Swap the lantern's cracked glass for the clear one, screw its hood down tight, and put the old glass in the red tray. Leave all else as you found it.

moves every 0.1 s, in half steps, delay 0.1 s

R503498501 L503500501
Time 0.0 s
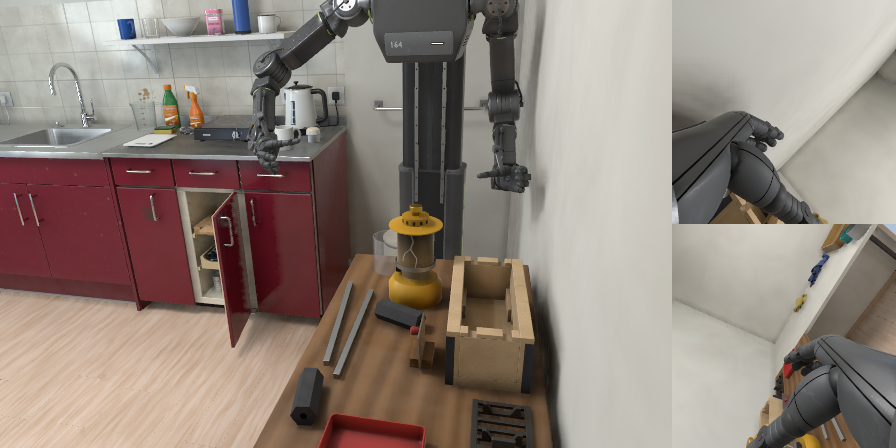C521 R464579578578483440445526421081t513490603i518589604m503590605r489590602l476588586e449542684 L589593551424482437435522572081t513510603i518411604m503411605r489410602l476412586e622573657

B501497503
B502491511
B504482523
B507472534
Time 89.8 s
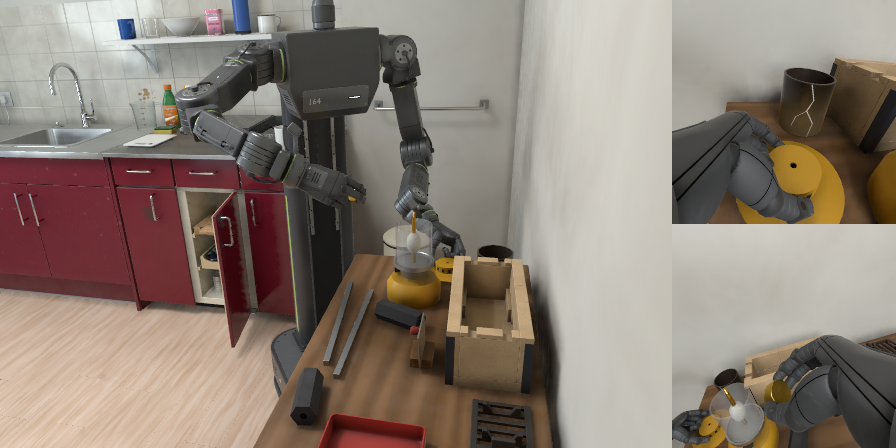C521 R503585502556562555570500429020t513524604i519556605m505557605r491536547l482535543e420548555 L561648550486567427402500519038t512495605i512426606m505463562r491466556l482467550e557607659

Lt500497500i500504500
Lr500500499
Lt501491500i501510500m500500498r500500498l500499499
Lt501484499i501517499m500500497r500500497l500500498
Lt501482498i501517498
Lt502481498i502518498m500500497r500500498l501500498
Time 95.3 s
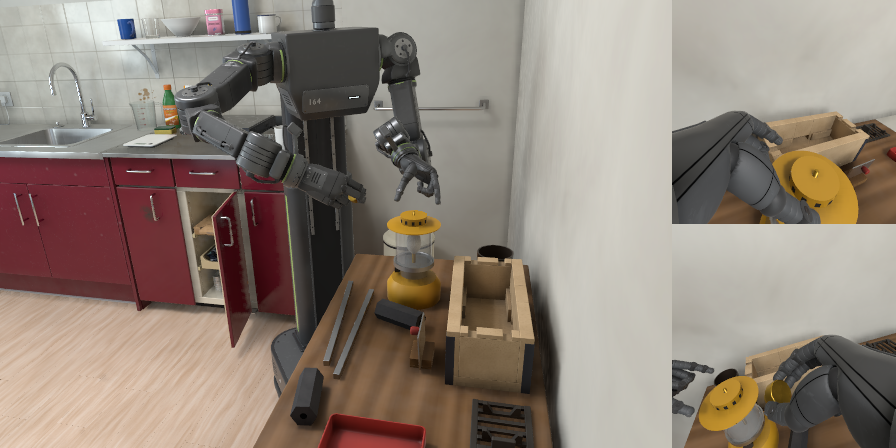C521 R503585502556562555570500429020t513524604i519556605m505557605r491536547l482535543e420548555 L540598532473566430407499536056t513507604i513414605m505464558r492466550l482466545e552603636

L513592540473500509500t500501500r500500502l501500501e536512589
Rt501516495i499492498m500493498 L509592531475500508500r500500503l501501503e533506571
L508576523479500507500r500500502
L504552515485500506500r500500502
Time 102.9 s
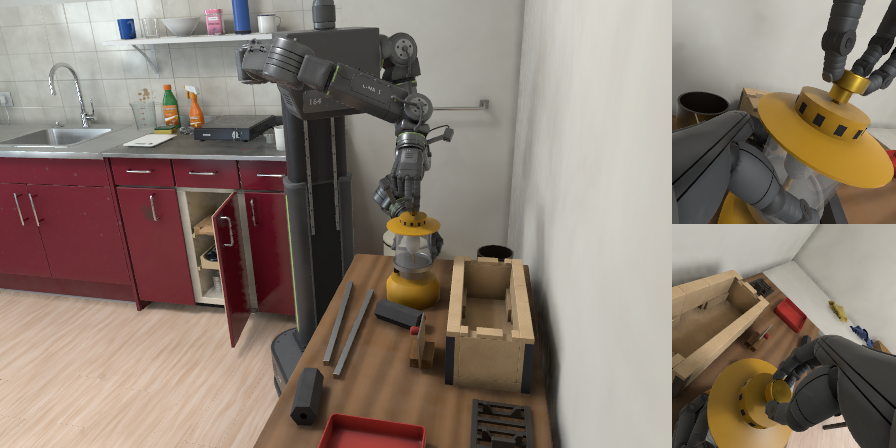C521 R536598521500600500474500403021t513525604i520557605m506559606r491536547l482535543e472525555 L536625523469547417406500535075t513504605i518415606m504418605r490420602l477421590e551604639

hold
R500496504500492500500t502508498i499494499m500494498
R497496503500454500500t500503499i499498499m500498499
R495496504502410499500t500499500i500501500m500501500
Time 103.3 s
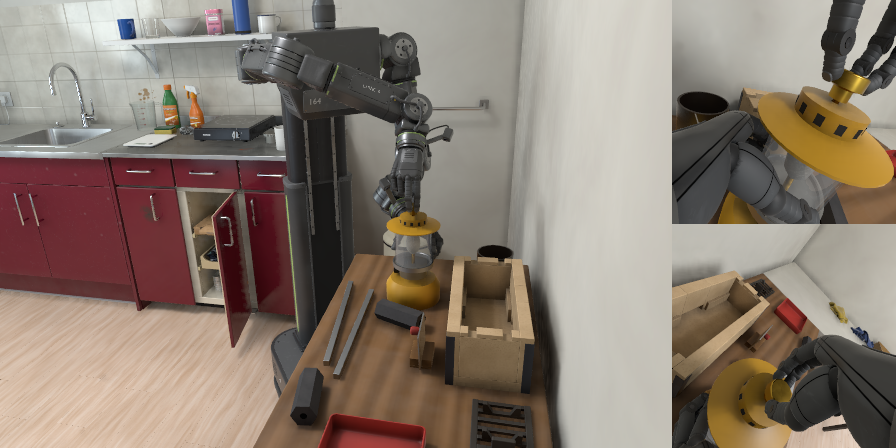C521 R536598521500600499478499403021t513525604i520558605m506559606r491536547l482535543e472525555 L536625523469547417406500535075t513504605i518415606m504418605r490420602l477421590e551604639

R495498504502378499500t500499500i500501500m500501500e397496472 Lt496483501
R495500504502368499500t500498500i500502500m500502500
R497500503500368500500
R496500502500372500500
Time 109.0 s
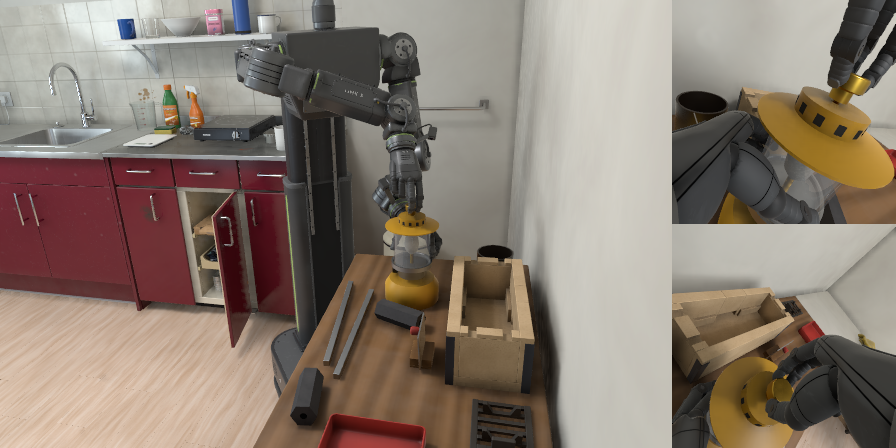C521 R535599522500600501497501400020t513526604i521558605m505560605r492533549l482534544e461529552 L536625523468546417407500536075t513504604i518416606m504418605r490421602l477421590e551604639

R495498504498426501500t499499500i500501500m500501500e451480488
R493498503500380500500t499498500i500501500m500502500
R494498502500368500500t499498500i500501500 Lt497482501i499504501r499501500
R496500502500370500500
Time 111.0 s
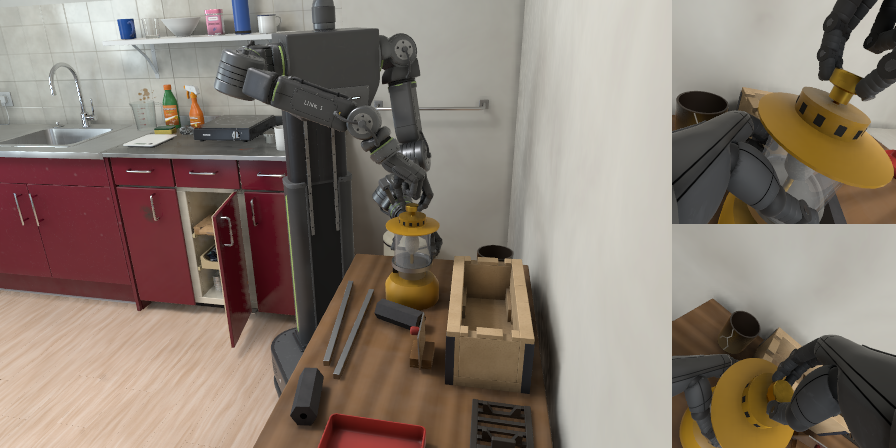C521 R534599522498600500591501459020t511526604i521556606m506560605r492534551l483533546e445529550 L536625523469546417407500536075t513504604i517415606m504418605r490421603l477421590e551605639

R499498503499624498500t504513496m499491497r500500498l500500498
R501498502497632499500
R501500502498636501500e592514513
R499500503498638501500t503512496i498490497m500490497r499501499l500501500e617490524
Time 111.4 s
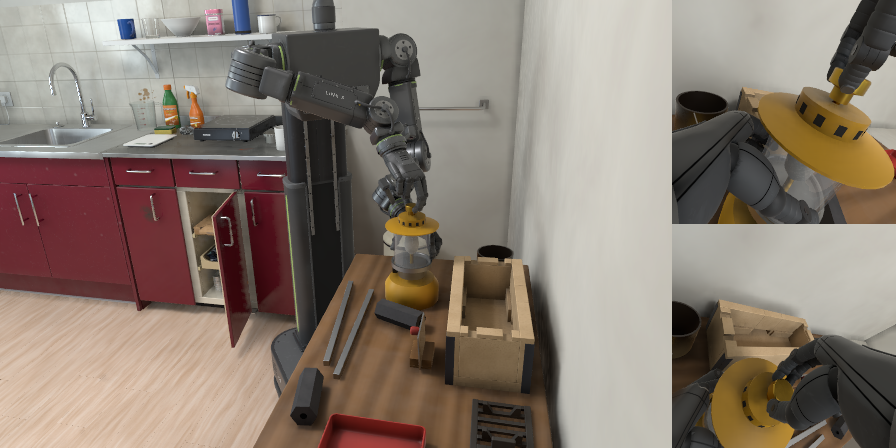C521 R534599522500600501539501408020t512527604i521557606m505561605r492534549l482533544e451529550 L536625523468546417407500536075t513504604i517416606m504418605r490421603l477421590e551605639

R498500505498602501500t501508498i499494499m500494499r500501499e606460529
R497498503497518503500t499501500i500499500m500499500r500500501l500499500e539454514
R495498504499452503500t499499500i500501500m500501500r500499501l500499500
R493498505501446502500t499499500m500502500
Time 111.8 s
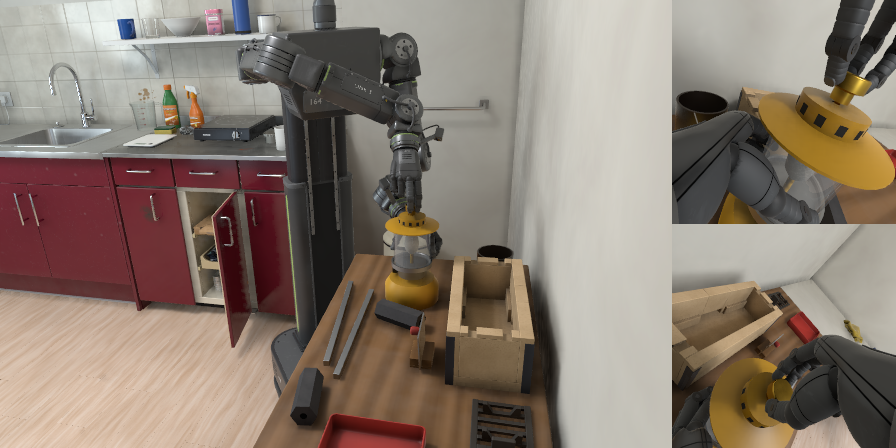C521 R535598522500600499497499400022t513526604i521558606m505562605r492534549l482533544e467524554 L536625523468546417407500536075t513504604i517416606m504418605r490421603l477421590e551604639

Rt499498500i499501500m500502500
R499500503t499498500i499500500m500502500
R501500502501498502500
Ri500499499m500500499 Lt496482501i501504501m500506501r499501500
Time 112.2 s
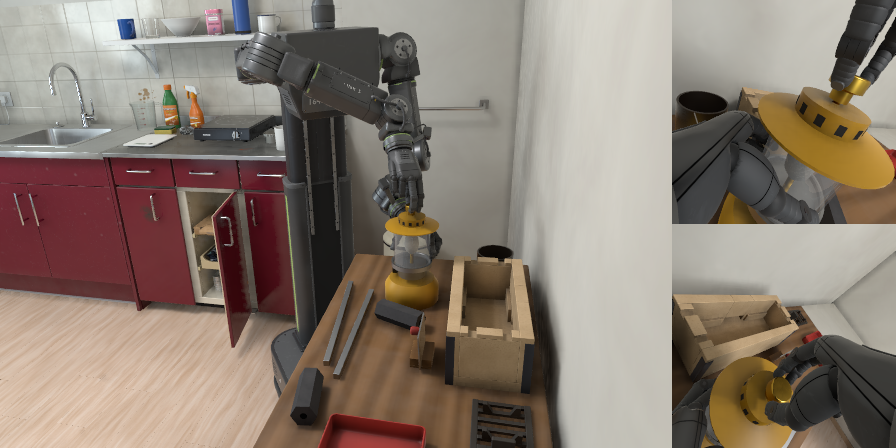C521 R534598522500600499516500401026t512524604i521562606m505564605r492533549l482533544e462522552 L536625523468546417407500536075t513504604i517416606m504418605r490421603l477421590e551604639

Rm500498500
Rm500497500
R498500501500482500500m500496500e478512494
R497500499500440500500e444520487
R497498497502400499500i499498500m500497500 L501504502
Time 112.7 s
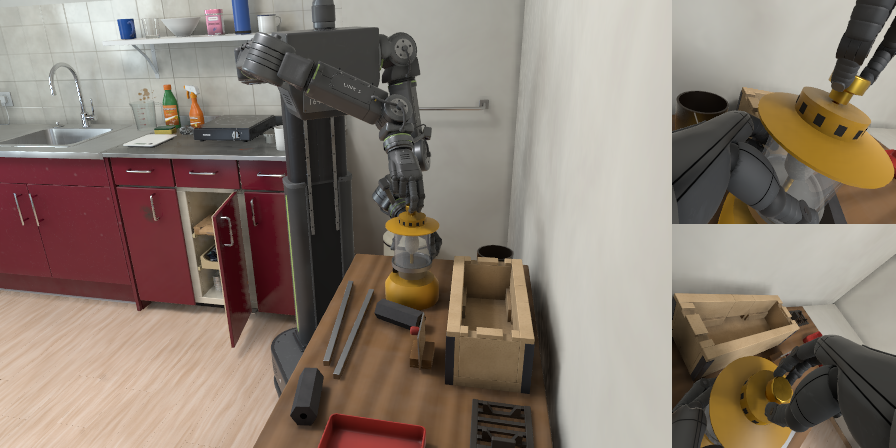C521 R534599522499600500523500403026t512524604i521562606m505562605r492533549l482533544e458524551 L536625523468546417407500536075t513504604i518416606m504418606r490421602l477421590e551604639

R497498499502380499500m500497500
R496498502502378499500
R500498500499386498500
R502498499498396496500m500497499
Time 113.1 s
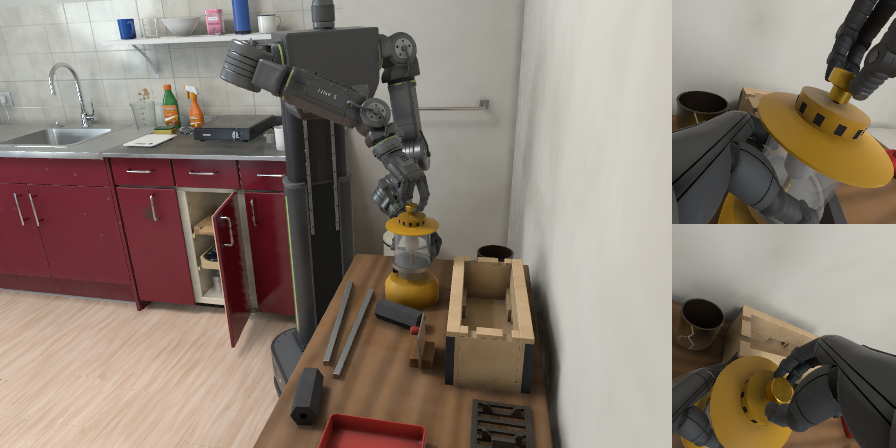C521 R534599521498600501575502434025t512524604i521561606m505561605r492533549l482533544e449525550 L536625523469546417407500536075t513504604i518415606m504418606r490420602l477421590e551604639

R501498497499398498500m500496499
R501498497501390497500i500499500
R499498498502378499500t501501501i500495500m501500500r500500506l500500506
R500500500501368497500t501502499i499497499m501498499
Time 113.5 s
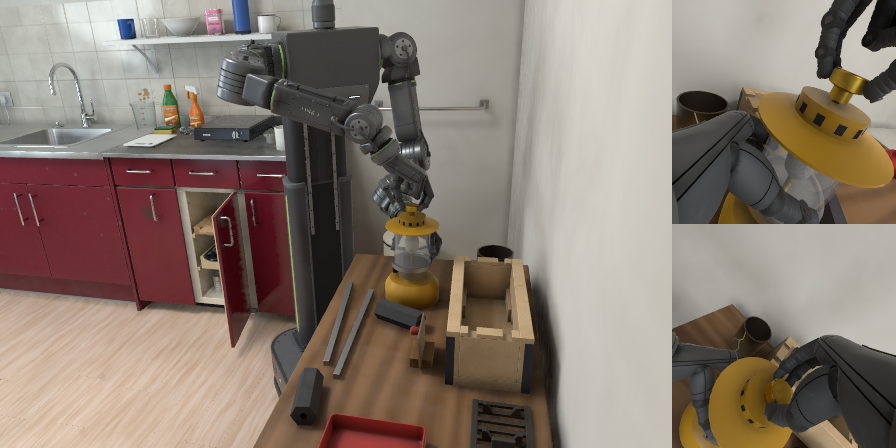C521 R534598521498600499600502493024t512523604i520560606m505560605r492533549l482533544e446535550 L536625523469546417407500536075t513504604i518415606m504418606r490420602l477421590e551604639

R502500504501392497500t501509498i499494499m500496499r500501503l500501503
R501500506501474497500t501514496i499491498m500493498r500501498l501501498
R498500505500558500500t501515495i499492498
R495498504498608501500t501516495i499493498m500494498r500500498e406460484
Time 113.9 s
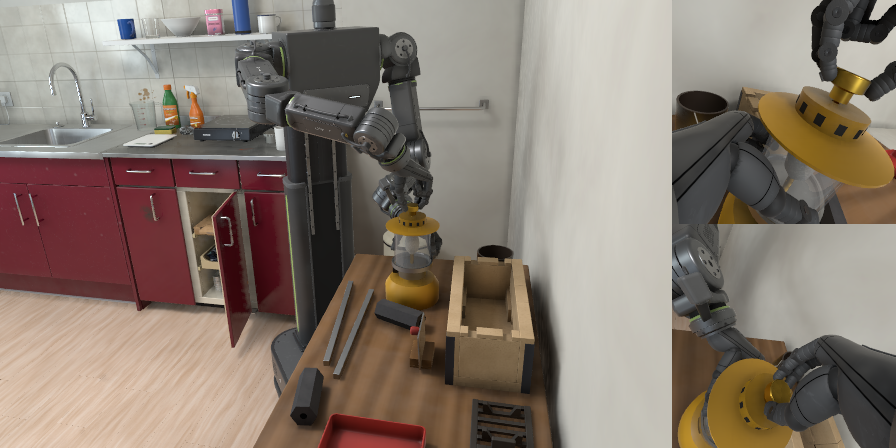C521 R534599520499600500587501550021t513524604i520557605m505558605r492534553l482533548e459543552 L536625523468546417407500536075t513504604i518416606m504418606r490421602l477421590e551604639

R498498505497622499500r500500498l500500498 Lt497483501i499504501r500503500e501500497
R501498506498616496500i499492498m500492498r500500498
R499500507500606496500r500500498l500500498e488432497
R499500507501604497500e506462499
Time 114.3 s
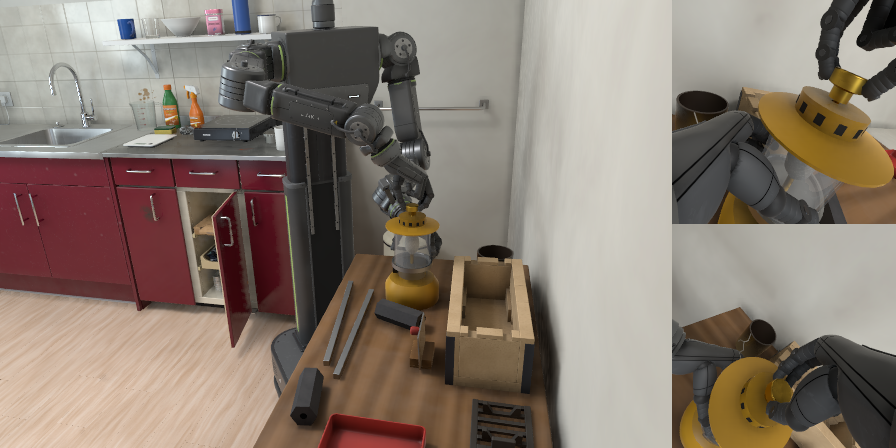C521 R534599521498600499599502483020t512525604i520558605m505559605r492534550l482533545e446534550 L536625523469546417407500536075t513504604i518415606m504417606r491421602l477421590e551604639

R501500506499612498500t503514496r500501498l500501499
R502500504497622499500
R501498502497630499500
R501500502497634499500e587514510
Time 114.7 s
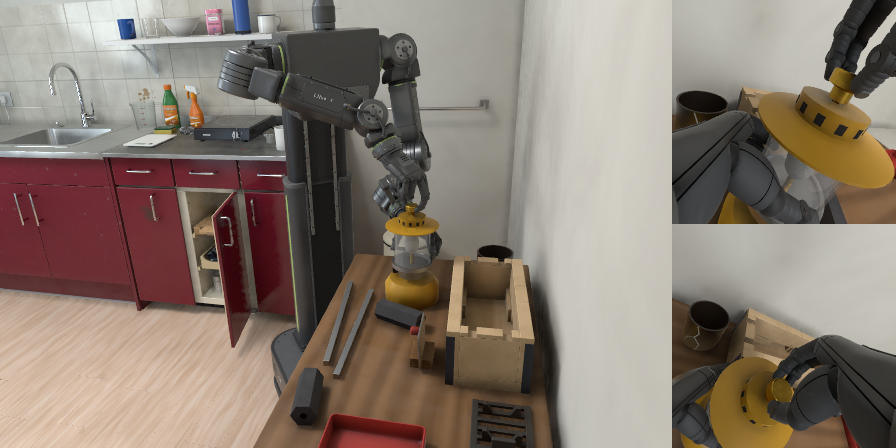C521 R534599521499600501558501419020t511526604i521558605m506560605r492535548l482534544e451530550 L536625523468546417407500536075t513504604i518415606m504418606r491421602l477421590e551605639

R502500504498636501500t504513496i498491498m499490497r499501499l500501499e610490523
R500500504496608502500t502509497i499494498m499494498r500501499e612464528
R499498503496526502500t500502500i500499500m500499500r500499500l500499500e546450515
R496500502499440503500t499499500i500501500m501501500r500499501l500499501
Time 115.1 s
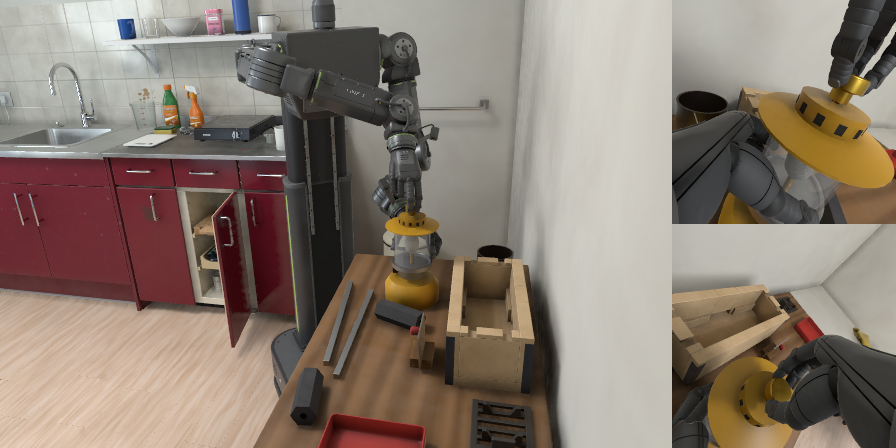C521 R535599521501600500489500401021t513526604i521559605m505559605r492536547l482535543e466525553 L536625523468546417407500536075t513504604i518415606m504418606r491421602l477421590e551604639

R494498502501386502500t499499500i500501500m501502500
R494500502501370502500t499498500i500502500m500502500 L500504500
R496500502500370500500m500502500e421496488
R496500502500374500500
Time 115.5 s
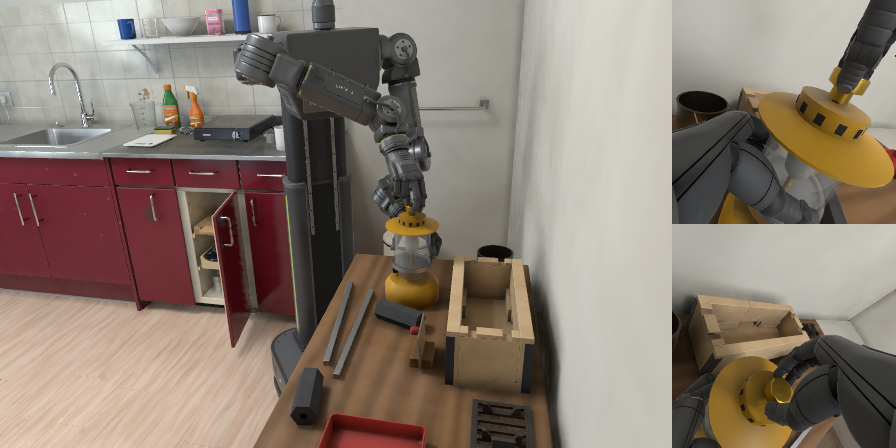C521 R534599521499600500542501409025t512524604i521561606m506562605r492534548l482534544e456523551 L536625523469546417407500536075t513504604i518415606m504418606r491421602l477421590e551604639

R498498501499386498500
R501496497499396498500
R503496497499402498500e472596497
R500496496501394497500i500499500
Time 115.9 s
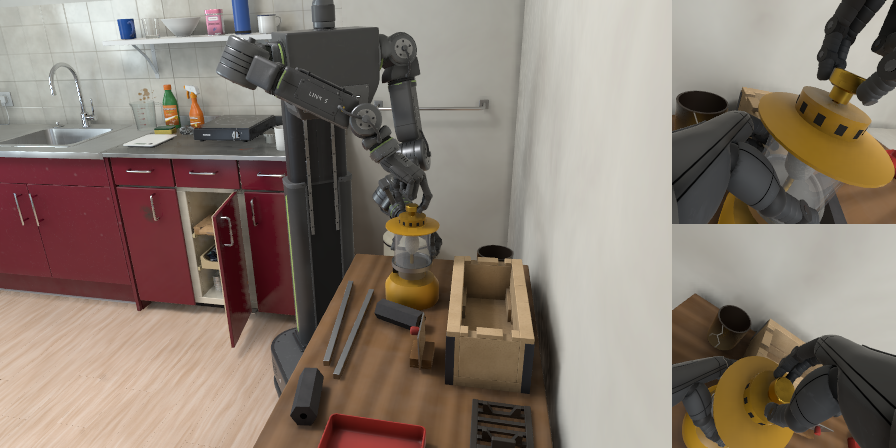C521 R534599522498600500592502460027t512523604i521562606m505564605r492534548l482534544e448524550 L536625523469546417407500536075t513504604i518415606m504418606r491421602l477421590e551604639

R497500497502380499500t500501500i499496500m500497500r500499507l501499506
R498500496501370497500t500502500i499494500m500495500
R503500503503380497500i499496500m500495500
R502500506501456497500t501500500i499497499m500499499
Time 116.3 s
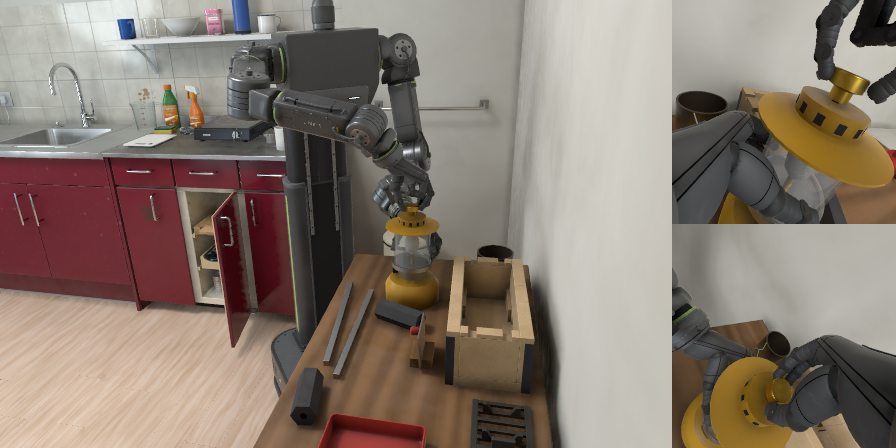C521 R533598520498600499596502528024t512524604i521560606m505561606r492533554l482533548e452542551 L536625523469546417407500536075t513504604i518415606m504418606r491421602l477421590e551605639

R498500505499544498500t501507498i499496499m500498499r500500499e453492492
R495500504498602501500t501514496i499494498m500495498r500500497l500500498
R495498504497620499500t501516495i499493498m500494498e420440486 L499504503
R499498507499618498500t502513496i499491498m499492498r500500497 Le500502500
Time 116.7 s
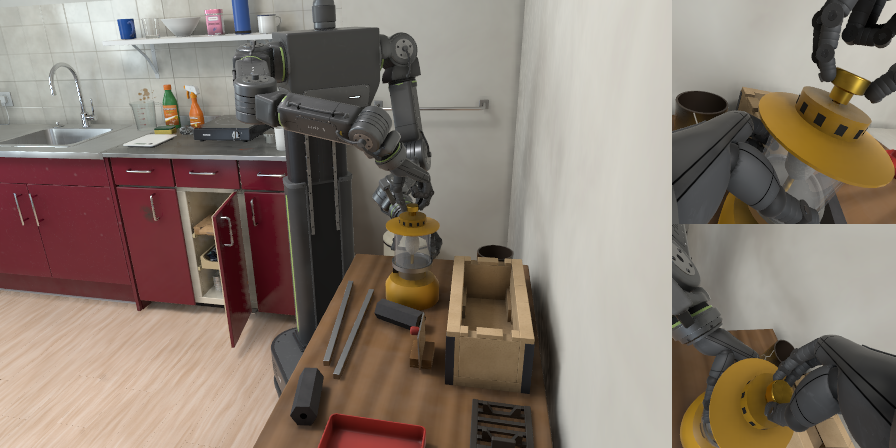C521 R534599521498600500599502515021t512525604i520557605m506560605r492533553l482533549e447539550 L536625523469546417407500536075t513504604i518415606m504418606r491421602l477421590e551604639

R499500507498612496500l501500498
R499500507500610496500r500500498e497464499 Le502506499
R500500504499616498500m500492497r500500498l501500498
R499498503497626499500i498491497m500491497r500500498l500500498
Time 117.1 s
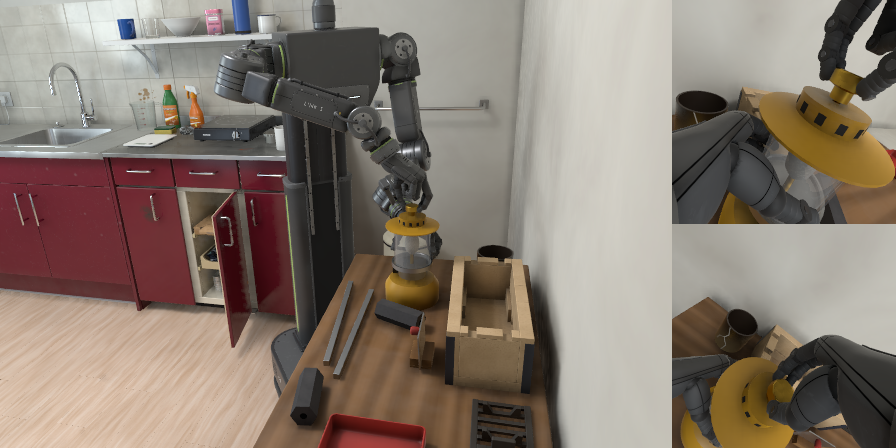C521 R534599521498600500589502455020t511526603i521557605m505560605r492533551l483533547e445531550 L536625523468546417407500536075t514504604i518415606m504418606r491421602l477421590e551604639

R501498502496634500500
R502500504496636500500e592498511
R500500504496636500500t503510497i498490497r500501499l500501498e621466524
R499498503496610502500t501507498i499493498m500494498l500500499e613448530
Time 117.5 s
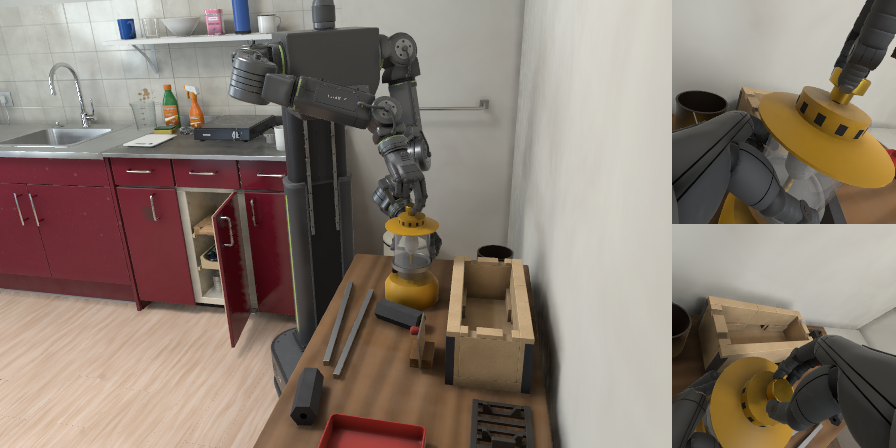C521 R534599521500600501531502405020t513526603i520558605m505560605r492533549l482533545e454532550 L536625523468546417407500536075t513504604i518415606m504418606r491421602l477421590e551604639

R496498502496526502500t500502500i500498500m500499500r500499500l500500501
R496498502498454501500t499499500i499500500m500501500r500499501e477464497
R493498503498442501500t499498500i500501500m500501500l500500501
Rm500501500
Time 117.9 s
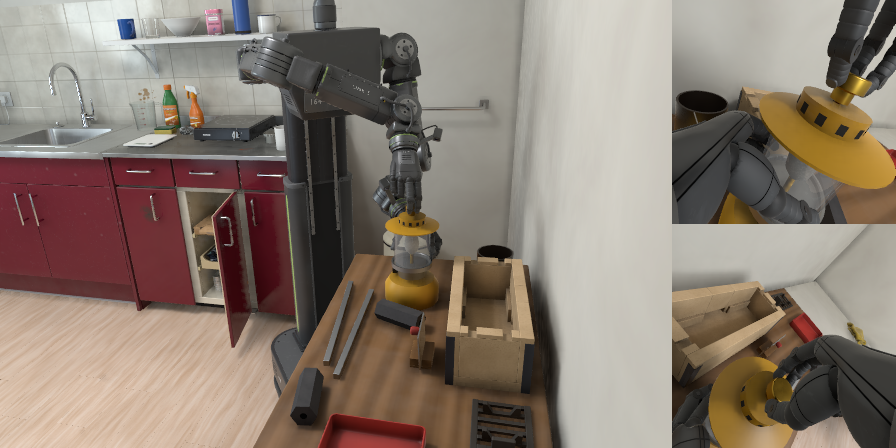C521 R535599521500600500501500400023t514526604i521560605m505561605r492533549l482533545e464524553 L536625523468546417407500536075t513504604i518416606m504418606r491421602l477421590e551604639

Rm500501500
Li501504501r499503501
R501498502500498500500
Ri499498500
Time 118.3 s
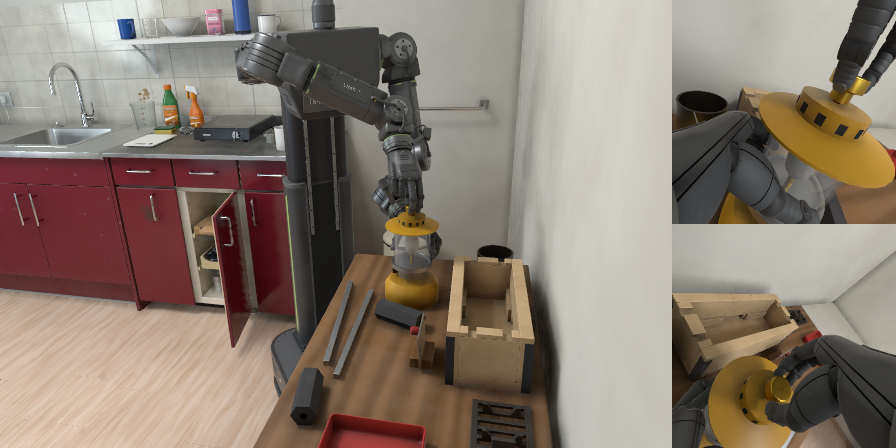C521 R534599522500600499516500401026t513524604i521562605m505563605r492533550l482533545e462523552 L536625523468546417407500536075t513504604i518416606m504418606r491421602l477421590e551604639

hold
R500500500500486500500i499497499m500498500e485512496
R500500500500446500500m500497500e451520488
R499500498500404500500
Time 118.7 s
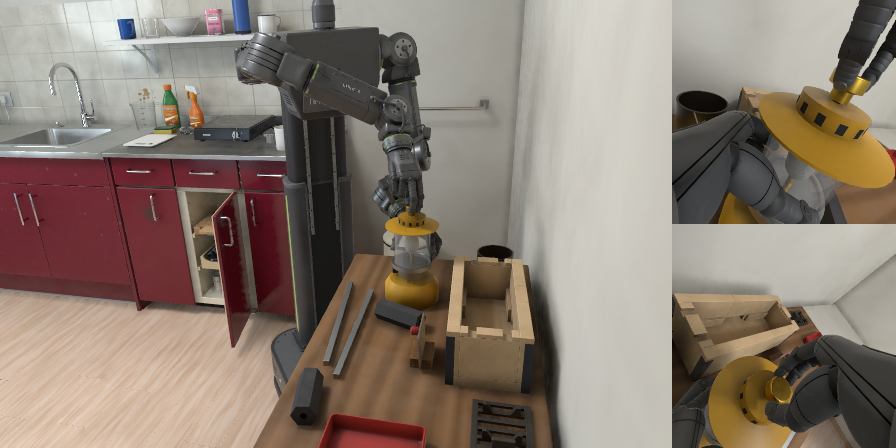C521 R534599522500600500522500402025t513524604i520561605m505562605r492533550l482533545e458524551 L536625523468546417407500536075t513504604i518416606m504418606r491421603l477421590e551604639

R497498499502380499500m500497500
R496498500502376499500i500498500
R497498499500384500500
R501496497499396498500m500497499
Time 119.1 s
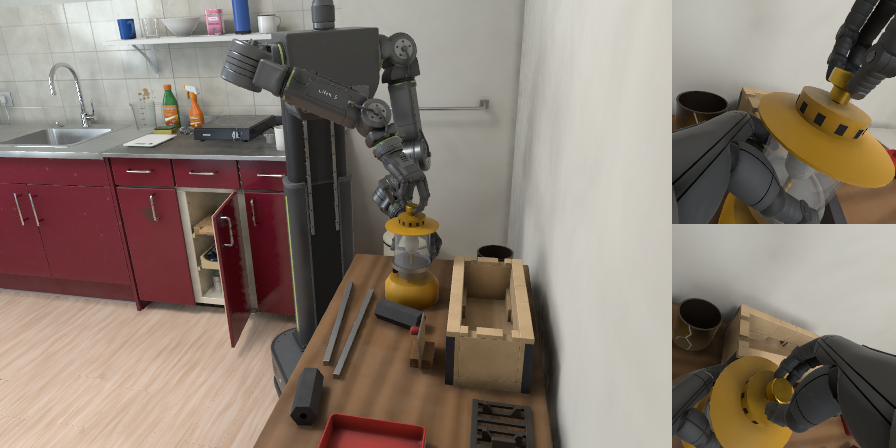C521 R534599521498600501580502440024t513524604i520561605m505561606r492533550l482533545e448525550 L536625523469546417407500536075t513504604i518416606m504418606r491421603l477421590e551604639

R504496498498398496500
R501498497501390497500m501497499
R499500498501380497500t500497501i499497500m501499500r500501506l500499505
R500500500501372497500t500498500i500501500
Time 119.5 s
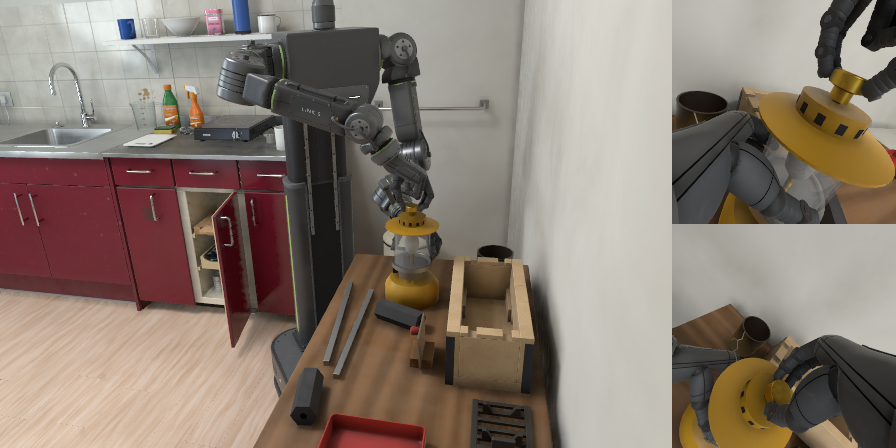C521 R534598520498600499600502491024t513523604i520559605m505560605r492533550l482533545e446534550 L536625523469546417407500536075t513504604i518416606m504418606r491421603l477421590e551604639

R502500504501384497500t500505499i499497499m500497499r500501504l500500503
R500500504501458497500t501513497i499494499m500494498r499501498l501501499 Lm499506499r499502500
R498500505500542500500t501516496i499492499m500493498
R497498503498600501500i500495499l501500498e408466483
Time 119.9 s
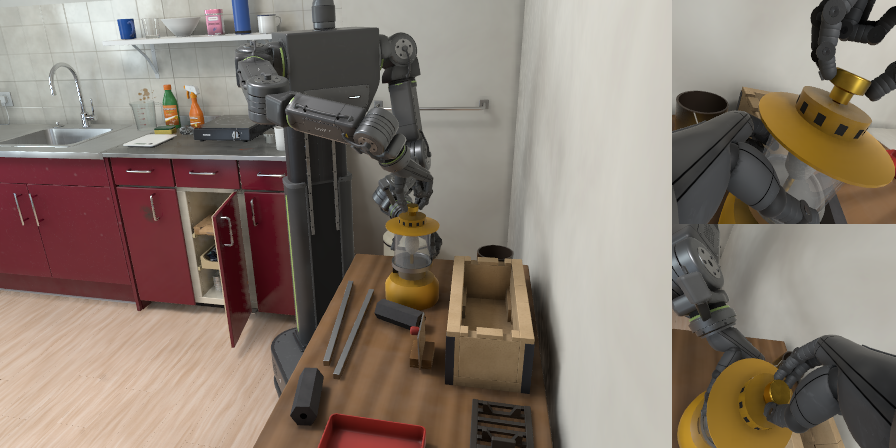C521 R534599520499600500588501548022t513523604i519557605m505558604r492534553l482533549e456543552 L536625523468546417407500536075t513504604i518416606m504418605r491421602l477421590e551604639

R497498503497618499500i499494498m499493498r500500498l500500498
R498500505498618496500r500500498
R499500507500610496500i499493499r500500498l500500498
R499500509501604497500t502514496r500500498e497454499
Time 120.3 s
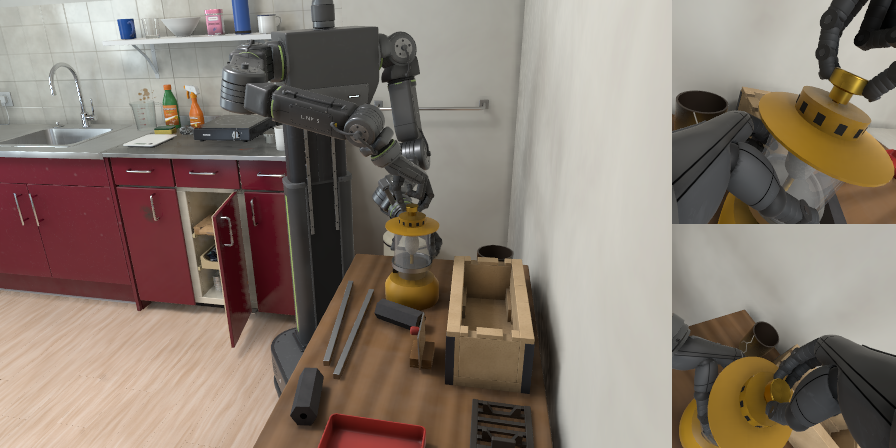C521 R534599520498600499599502489021t512525604i520558605m505558605r491534551l482533547e446535550 L536625523468546417407500536075t513503604i518415606m504417605r491421602l477421590e551604639

R501500506501608497500e515486500
R502500504499618498500t504513496i499492498m501491497r500501498l500501498
R503500503497628499500
R503500503496634500500e583512510
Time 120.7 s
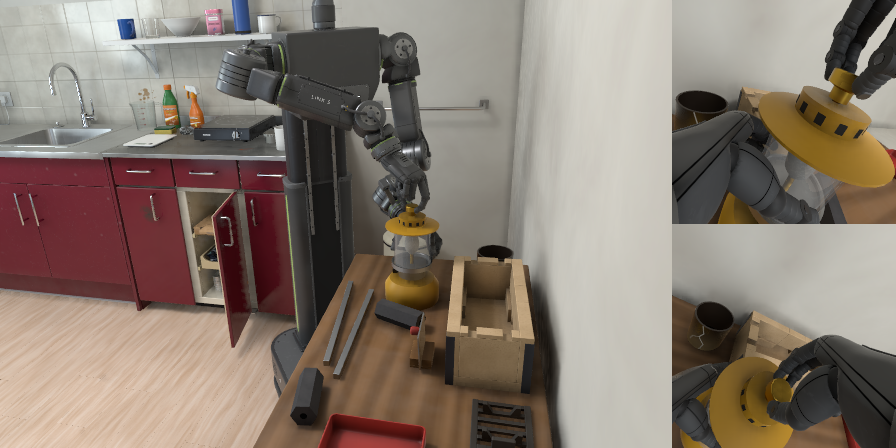C521 R534599521499600501571501429020t512526604i520559605m505559605r492534549l482534545e447530550 L536625523468546417407500536075t513504604i518415606m504418605r491421602l477421590e551604639

R503500503496636502500e606496520
R502500504498626501500t502510497i499493498m499493498r500501499l500501499e624468530
R502500504498552501500t500504499i500498500m500498500l500501500e570452520
R499500503499464503500t499500500i500501500m500501500r500500501l500500501
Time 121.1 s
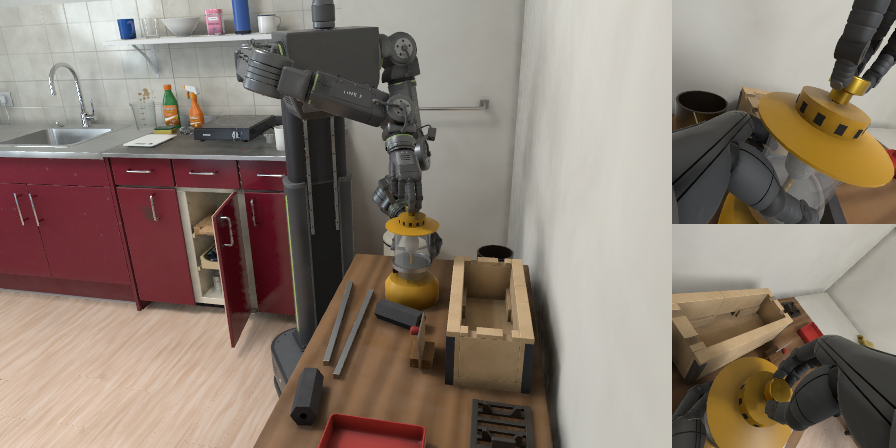C521 R534599521501600501497501400021t513525604i520558605m505558605r492535548l482535543e463529552 L536625523468546417407500536075t513504604i518415606m504418605r491421602l477421590e551604639

R494500502499398503500t500499500i500501500m500501500r500499501l500499501
R494500502501372502500t500498500i500502500m500502500
R494498502500368500500e416494486
R496498502502372499500
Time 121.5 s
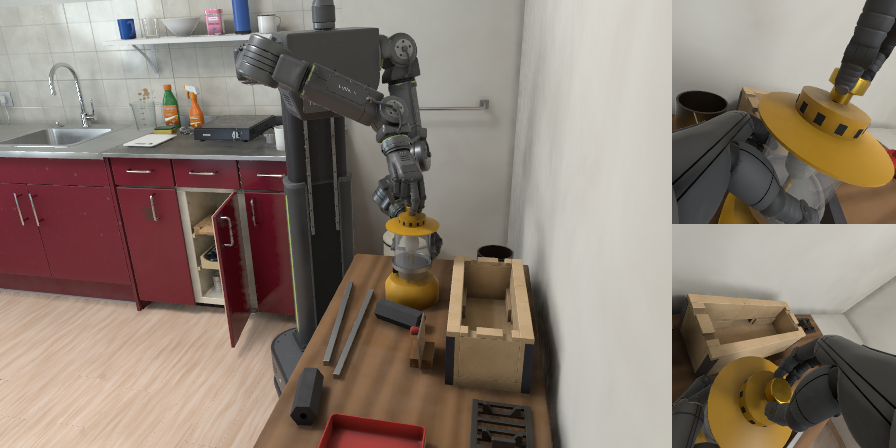C521 R534599521499600500536500407025t512524604i521561605m505561605r492535549l481534544e457523551 L536625523469546417407500536075t513504604i518415606m504417605r491421602l477421590e551604639

R498498501502382499500
R501496497499394498500m501499499
R503496497498402496500e473574494
R503496497499398498500e485612500
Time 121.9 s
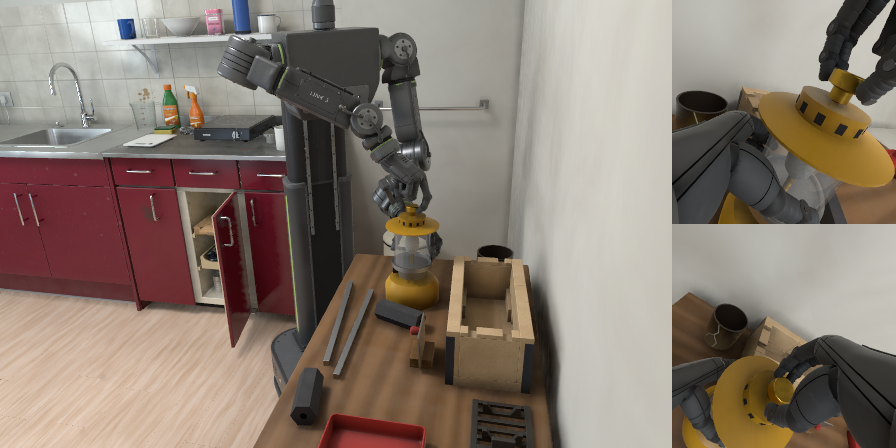C521 R534599521498600500590502456027t512523604i521562605m505563605r492535549l481534544e448524550 L536625523469546417407500536075t514504604i518415606m504418605r491421602l477421590e551604639

R498500496502384499500i499498500r500499505l501499504 Li499504501m500507501
R497500497502372499500t500499501i499494500m499496501r500499507l501499506
R501502502503368497500t500499500
R502500506500430496500i500498499m499500500
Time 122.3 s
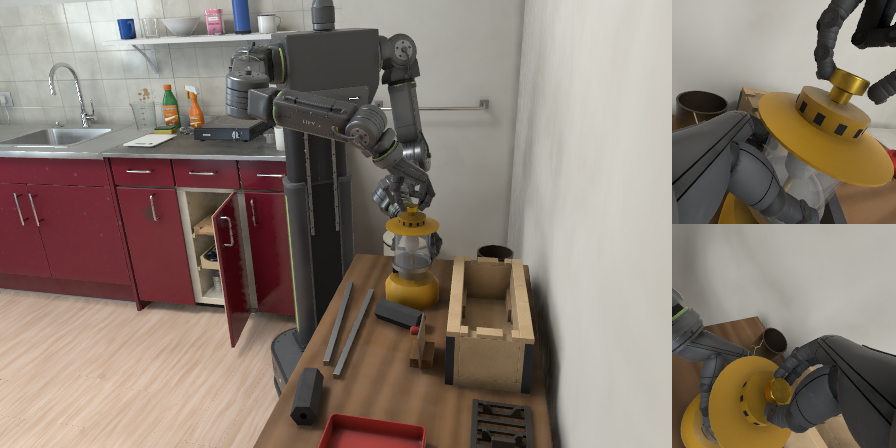C521 R534599520498600500595502532026t512522605i520560606m505561605r492534554l482533549e456544552 L536625523469546417407500536075t513504604i518415606m504417605r490421602l477421590e551605639

R499500507499522498500t501505499i500497499m500499499e474496496
R495498504498592501500t501512497i499496498m500497498r500500498l500500498
R493498505497618499500t501513497i499495499l501500498e412446483
R498498505498620496500t502511497i499493499m500495499r500500497l501500498e441428488
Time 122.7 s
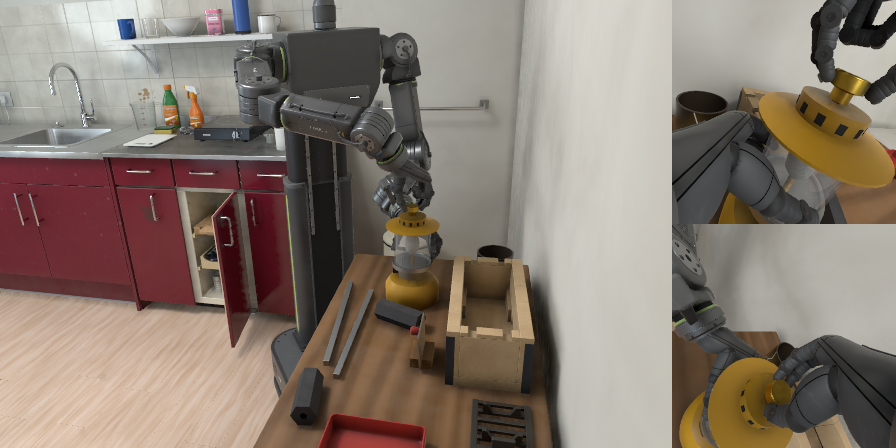C521 R534599520498600499598502520022t512525604i520558605m505560605r492534554l482533549e448540550 L536625523469546417407500536075t513503604i518415606m504417606r490421602l477421590e551604639

R501498506498612496500t502511497i499491498m500493498l501500498
R501500506501608497500t502512497r500500498e493456499 Le499504498
R501500506501612497500r500500498l500500498
R500498504499624498500r500500498l500500498
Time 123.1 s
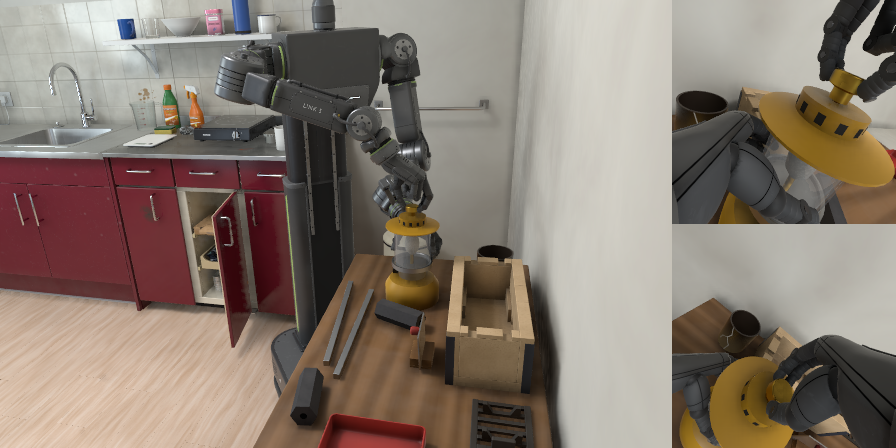C521 R534599521498600500592502460021t511526604i520558605m505560605r492534552l483533547e445531550 L536625523469546417407500536075t513504604i518415606m504417606r491421602l477421590e551604639

R501498502495632498500m500492498r500500498
R501498502496636500500e585506509
R502500504496636500500t502510497i498490498r500501498l500501498e613480521
R499500503496626502500t502509497i498492498m500494498r500500499l500500499e622456530
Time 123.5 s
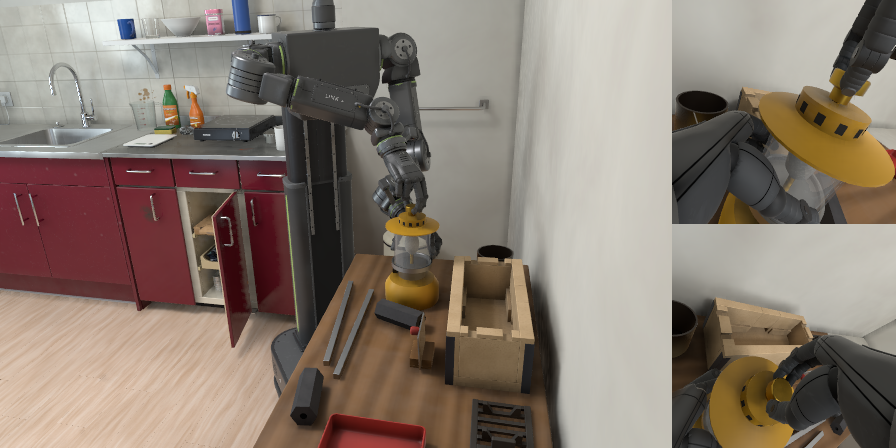C521 R534599521500600501537501407021t512526604i521559605m505560605r492534550l482533545e453532550 L536625523469546417407500536075t513504604i518415606m504418606r491421602l477421590e551604639

R499498503496552502500t500503499i499497499m500498499e567454519
R496498502498468501500t499500500i500501500m500501500r500500501l500500501e494460501
R494498502499440503500t499499500m500501500r500500501l500500501
R494498502501458502500t499498500i500501500m500502500
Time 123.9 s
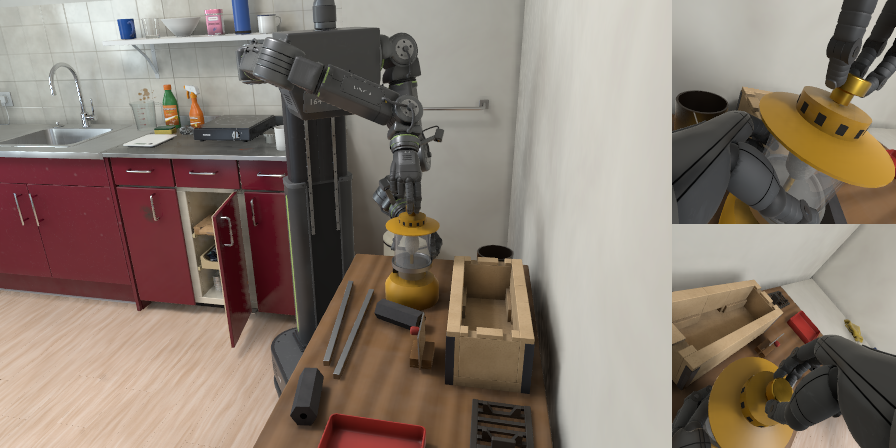C521 R535599521500600500498500400022t513525604i520560605m505561605r492534549l482533544e465525553 L536625523468546417407500536075t513504604i518416606m504418606r491421602l477421590e551604639

Ri500501500
R501498502500496500500
Rm500499500
Rm500498500
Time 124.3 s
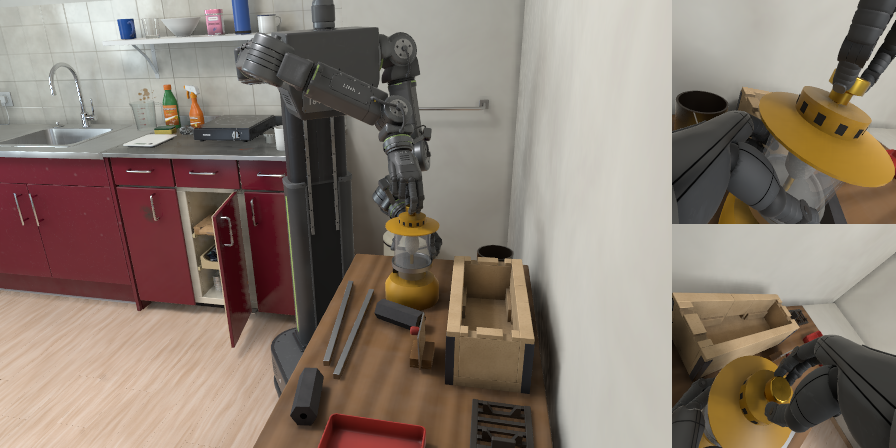C521 R534599521499600500516500401026t512524604i521562605m505563605r492534550l482533545e462523552 L536625523469546417407500536075t513504604i518415606m504418606r491421602l477421590e551604639

R498500501500496500500m500497500
R500500500500458500500i500499500e461516491
R500500500500414500500
R498500501500384500500m500498500
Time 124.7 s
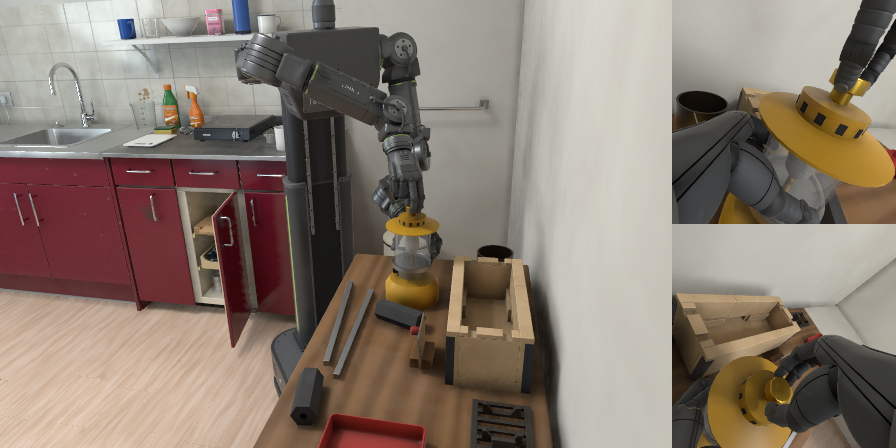C521 R534599521499600500523500403025t512523604i521562605m505561605r492534550l482533545e460523552 L536625523469546417407500536075t513504604i518415606m504418606r491421602l477421590e551604639

R496500502502376499500
R496500502502382499500i500498500m500497500
R500498500499392498500m500497499
R504496498498400496500m501496499
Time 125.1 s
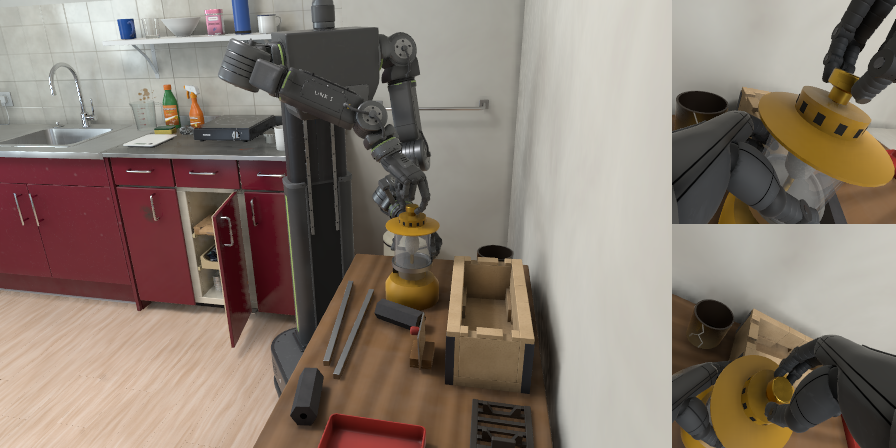C521 R533599521498600501582502442026t512523604i521562606m505561605r492534550l482533545e448525550 L536625523469546417407500536075t513504604i518415606m504418606r490421602l477421590e551604639

R502498499499394498500e498596501
R499498498502382499500i499497500m500499500r500500506l500499505 Lt495483501i500504501r499503501
R497500499502372499500t500499500i499498500
R501500502503372497500t501506499i499495499m500497499r500501503l500500503
